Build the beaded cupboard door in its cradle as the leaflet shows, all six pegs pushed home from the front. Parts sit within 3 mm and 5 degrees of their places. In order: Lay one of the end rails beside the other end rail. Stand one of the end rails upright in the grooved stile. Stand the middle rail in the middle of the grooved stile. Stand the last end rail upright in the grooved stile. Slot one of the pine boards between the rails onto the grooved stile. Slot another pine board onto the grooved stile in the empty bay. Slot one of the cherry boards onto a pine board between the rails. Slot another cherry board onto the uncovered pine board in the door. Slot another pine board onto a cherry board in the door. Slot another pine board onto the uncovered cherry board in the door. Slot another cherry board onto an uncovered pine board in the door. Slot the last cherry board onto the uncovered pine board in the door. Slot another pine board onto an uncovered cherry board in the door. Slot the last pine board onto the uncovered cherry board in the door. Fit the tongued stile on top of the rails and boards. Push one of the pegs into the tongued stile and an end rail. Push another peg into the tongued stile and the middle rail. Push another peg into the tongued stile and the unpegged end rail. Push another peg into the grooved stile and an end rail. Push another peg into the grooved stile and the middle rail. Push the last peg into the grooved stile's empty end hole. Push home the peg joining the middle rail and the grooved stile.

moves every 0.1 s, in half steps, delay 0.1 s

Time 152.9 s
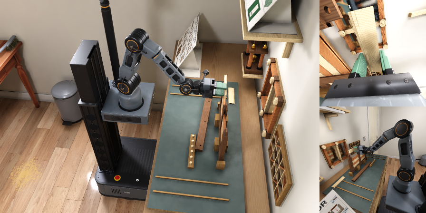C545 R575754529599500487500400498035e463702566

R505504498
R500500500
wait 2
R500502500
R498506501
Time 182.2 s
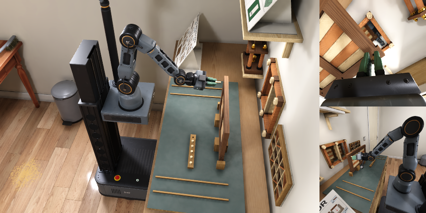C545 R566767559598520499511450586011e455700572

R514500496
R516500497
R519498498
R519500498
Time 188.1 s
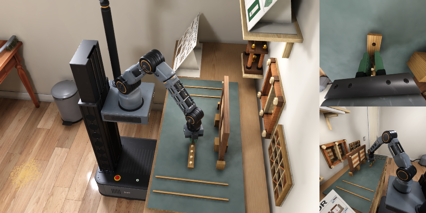C545 R533819500501600499599499513012e482717543

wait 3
R500494500
R500486500
R500468500
R501452502497498497500
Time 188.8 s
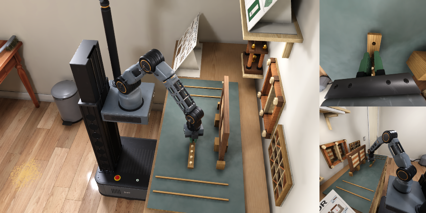C545 R533817500501600499599499513011e480716544

R505440502487492490500
R510436502477486482500
R517440504465480474500
R522446506457474466500
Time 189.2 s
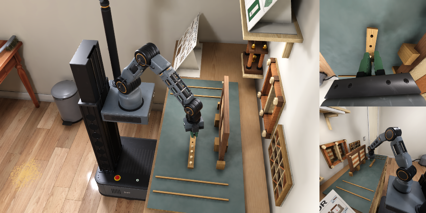C545 R535804500511598486597492521011e472708553

R526450508457470462500
R526450510459470461500
R527450512460470463500
R528450514463470461500
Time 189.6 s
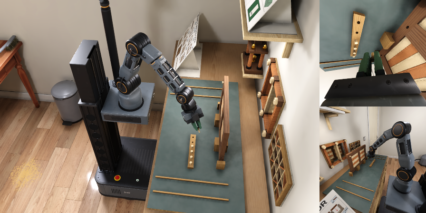C545 R541792502543582462585477547011e461702562

R530450518467468460500
R530450519467470460500
R532452523470470461500
R532452523472468460500
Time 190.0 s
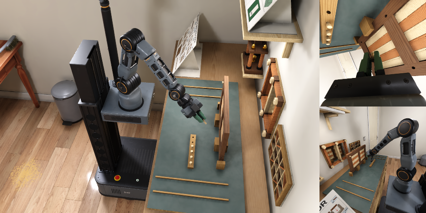C545 R546782506570558458566471569011e457701565

R532452523475468458500
R534454522477468458500
R537456521480468459500
R540460517481470462500
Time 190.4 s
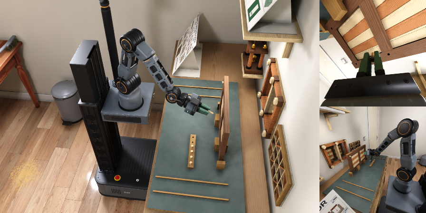C545 R554771512594521472534471590011e460702562

R534472513487476471500
R526482508491482480500
R513492505
hold
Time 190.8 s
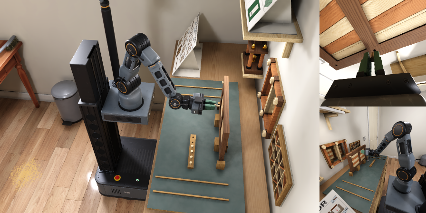C545 R561765514599500487513475596011e465704558

hold
R500500500500500500500
hold
R504500498
R508498499499498498500
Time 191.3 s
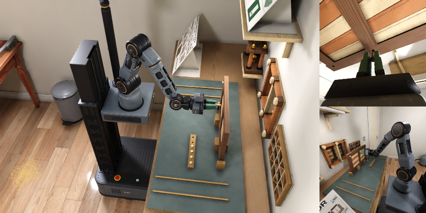C545 R561765514599500487513475596011e465704558

R514498498
R517498499501498497500
R517500499
R516500497500498500500
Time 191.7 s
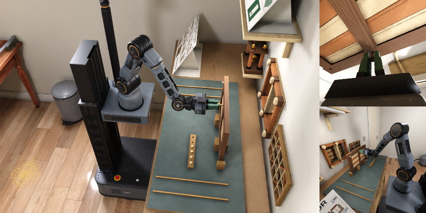C545 R565765514599498488511475596011e468705556

R516500497
R517500499
R514500498
R508500499
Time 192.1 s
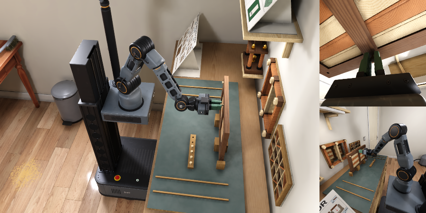C545 R568765514599499489510475596011e470706555

R504500500
hold
hold
hold
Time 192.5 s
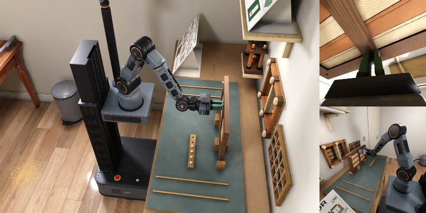C545 R569765514599498489510475596011e470707555

R502500499
R506500499
R508500499
R506500499500500500510
R504500500500500500508
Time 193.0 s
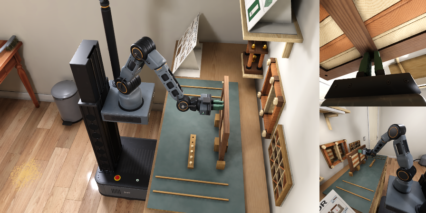C545 R570765513599498489510475596011e471707555

hold
hold
R497498499
R493498499
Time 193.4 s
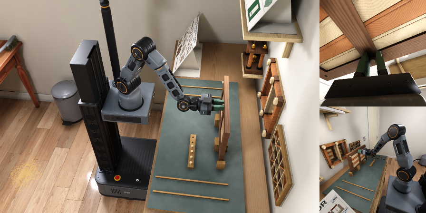C545 R570765514599498489510475596019e471707555

R485500500
R470502502502504504500
R456506500503508507500
R448516490508518518500
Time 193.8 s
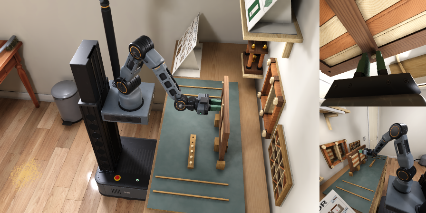C545 R564765514599501486514474596019e467705557

R447528479511526530500
R453536473515530535500
R460544469520532539503
R464548468520532541500
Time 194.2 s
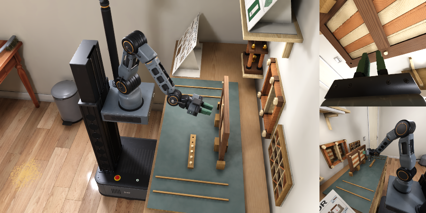C545 R553773508590529467541470586019e459702563

R464548468522532541500
R467550469526532539500
R467550471528532540503
R468552472530532539503
